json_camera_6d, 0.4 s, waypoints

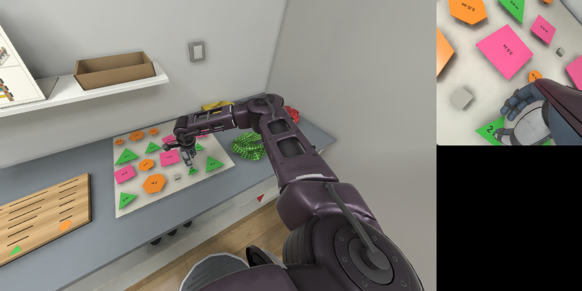R -124 83 630, 23 91 34, -40 -23 89, 18, tips 12 24 105, 20 54 105, 5 55 105, -8 34 56, -18 33 50. Base. Head -28 47. Camera 561, 0 -68 -73
{"arm": {"position": [-0.124, 0.083, 0.630], "rotation": [-0.888, 0.336, -0.314, -0.401, -0.231, 0.887], "gripper": 0.018, "thumb": [0.012, 0.024, 0.105], "index": [0.020, 0.054, 0.105], "middle": [0.005, 0.055, 0.105], "ring": [-0.008, 0.034, 0.056], "little": [-0.018, 0.033, 0.050]}, "base": [0.000, 0.000, 0.000], "head": [-0.489, 0.819]}

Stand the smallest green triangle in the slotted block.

{"arm": {"position": [-0.122, 0.094, 0.644], "rotation": [-0.886, 0.340, -0.315, -0.402, -0.227, 0.887], "gripper": 0.018, "thumb": [0.012, 0.024, 0.105], "index": [0.020, 0.054, 0.105], "middle": [0.005, 0.055, 0.105], "ring": [-0.008, 0.034, 0.056], "little": [-0.017, 0.033, 0.049]}, "base": [0.000, 0.000, 0.000], "head": [-0.491, 0.819]}
